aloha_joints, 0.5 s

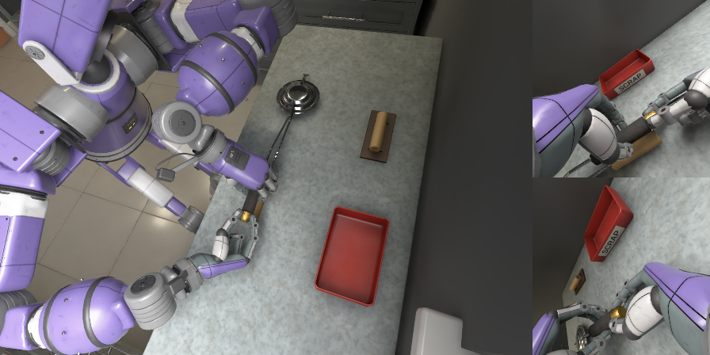R joints 97 66 -69 111 127 -39 72, 497 -80 66, -23 97 0, 70 17 -70, 13, tips 17 31 124, 24 59 125, 6 60 125, -10 41 58. L joints 140 17 -92 114 69 -98 107, 487 -24 71, 0 0 -100, -98 -22 0, 19, tips 15 -28 124, 21 -62 125, 4 -62 125, -13 -61 121. Torso joints 292. Base. Camera 714 -174 633, -35 30 -89, 84 52 -16
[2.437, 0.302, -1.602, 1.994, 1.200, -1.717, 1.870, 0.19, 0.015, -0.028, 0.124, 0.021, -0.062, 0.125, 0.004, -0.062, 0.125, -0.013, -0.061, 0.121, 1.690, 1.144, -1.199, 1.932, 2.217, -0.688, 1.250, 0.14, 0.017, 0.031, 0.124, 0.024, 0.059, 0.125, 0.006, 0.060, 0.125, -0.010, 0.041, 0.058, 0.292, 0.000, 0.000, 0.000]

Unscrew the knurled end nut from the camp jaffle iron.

[2.437, 0.301, -1.603, 1.993, 1.200, -1.718, 1.870, 0.04, 0.016, -0.042, 0.121, 0.021, -0.056, 0.123, 0.004, -0.057, 0.124, -0.013, -0.060, 0.120, 1.204, 1.078, -0.797, 1.935, 2.483, -0.486, 0.339, 0.00, 0.016, 0.047, 0.119, 0.022, 0.051, 0.122, 0.006, 0.053, 0.122, -0.010, 0.042, 0.057, 0.292, 0.000, 0.000, 0.000]
